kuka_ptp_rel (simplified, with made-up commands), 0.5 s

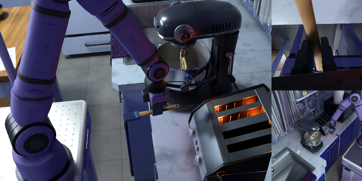R joints -27 19 -6 133 4 28 7, 627 80 133, 0 0 -100, 16 -99 0, 17. Camera 559 -749 920, 0 77 -64, 100 -6 -7

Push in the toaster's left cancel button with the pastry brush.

PTP_REL {A1 2.31, A2 0.71, A3 -0.14, A4 -0.13, A5 0.82, A6 1.39, A7 -1.49}
GRIP(0.0)
